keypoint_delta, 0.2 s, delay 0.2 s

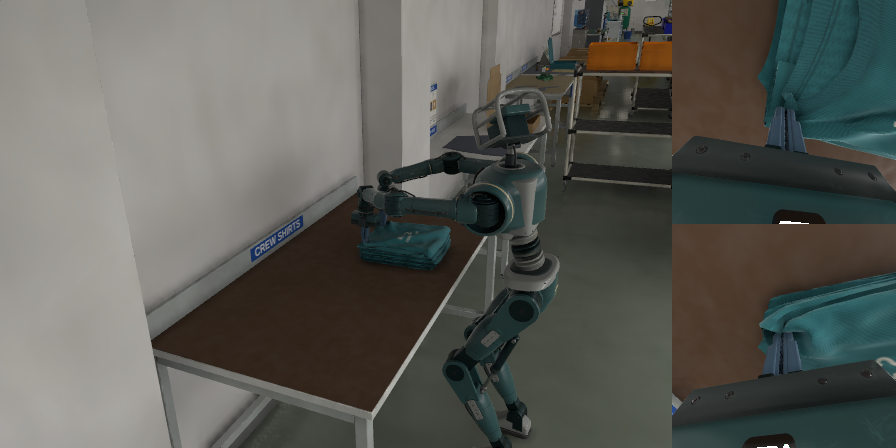R 167 942 2382, -5 100 1, 91 5 -41, 2. L 77 942 2196, -5 100 2, 91 5 -41, 2. Base. Camera 1829, -2 37 93, 100 5 0

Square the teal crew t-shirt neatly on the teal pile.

R496499502502501500494501503 L497500501493500503501500500
